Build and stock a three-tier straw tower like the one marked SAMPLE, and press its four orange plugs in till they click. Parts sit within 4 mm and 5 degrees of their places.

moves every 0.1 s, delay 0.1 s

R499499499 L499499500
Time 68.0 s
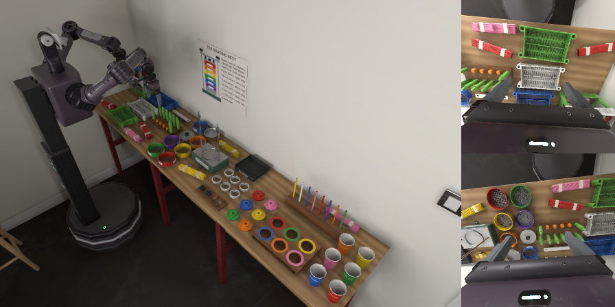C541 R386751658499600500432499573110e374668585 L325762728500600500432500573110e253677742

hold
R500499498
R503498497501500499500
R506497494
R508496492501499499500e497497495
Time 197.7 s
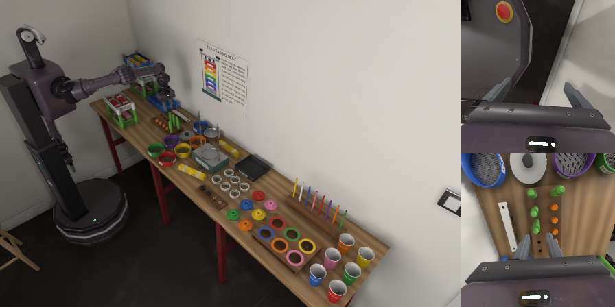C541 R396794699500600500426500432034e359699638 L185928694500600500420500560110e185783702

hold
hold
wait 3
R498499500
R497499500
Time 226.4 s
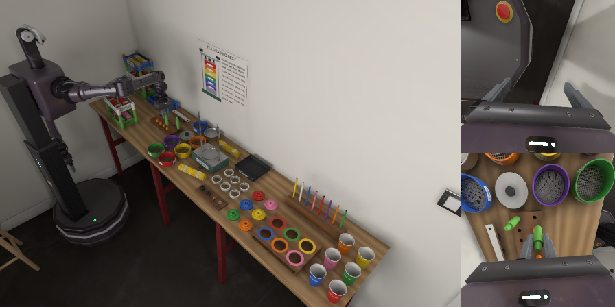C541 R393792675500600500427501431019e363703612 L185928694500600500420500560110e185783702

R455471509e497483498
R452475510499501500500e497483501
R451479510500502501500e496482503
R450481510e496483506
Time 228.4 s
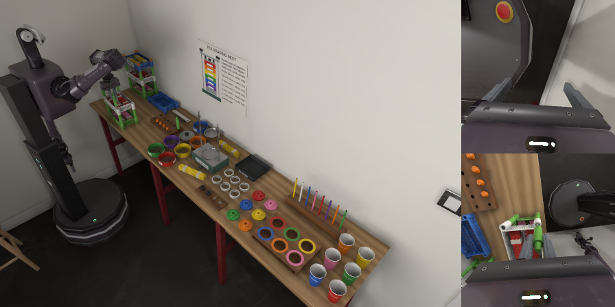C541 R312768691500600500423500436019e352675633 L185928694500600500420500560110e185783702

hold
hold
R500500499
hold
R501501498
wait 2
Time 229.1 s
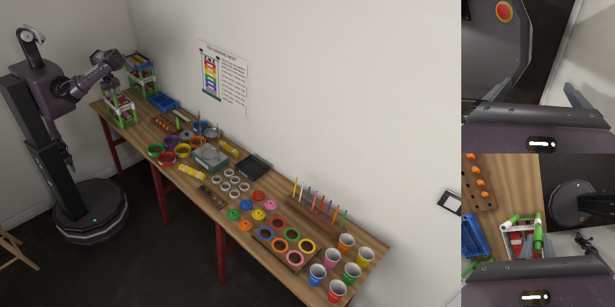C541 R312769691500600500423500436019e352675633 L185928694500600500420500560110e185783703

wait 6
R500503499
R500506500501501500500
R500508500
R500508499
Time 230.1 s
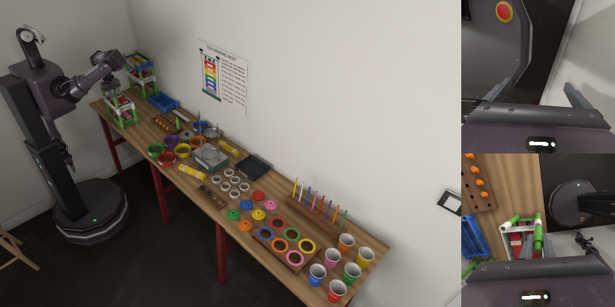C541 R312770691500600500423500436019e352676633 L185928694500600500420500560110e185783703

R499508499
R499508499
R500507499
R500506499
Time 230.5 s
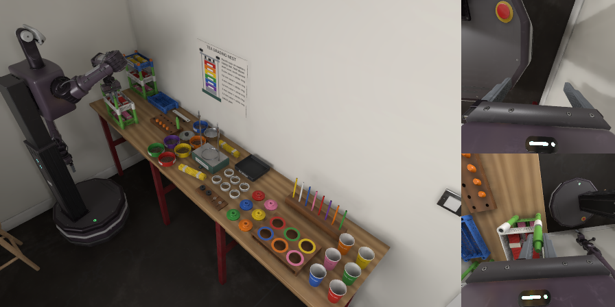C541 R312774692500600500423500436019e353678635 L185928694500600500420500560110e185783703

hold
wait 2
R499500499
R499500499500500500510
hold
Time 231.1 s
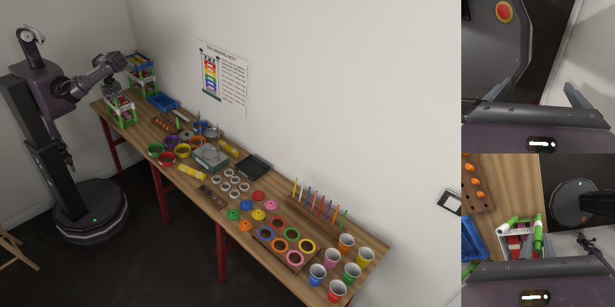C541 R312776691500600500423500436019e353678635 L185928694500600500420500560110e185783702

hold
hold
R500498499
R500491499
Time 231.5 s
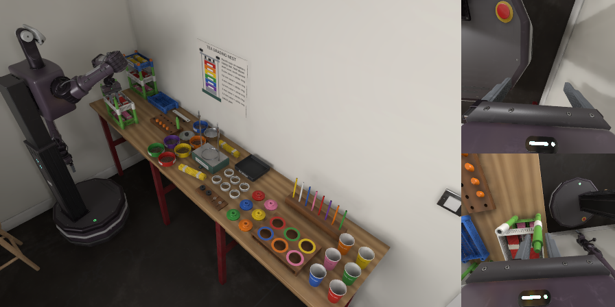C541 R312776692500600500423500436029e353678636 L185928694500600500420500560110e185783702

R501481499
R505469498e497486485
R513461497500499500505e495482479
R528467496e494482473
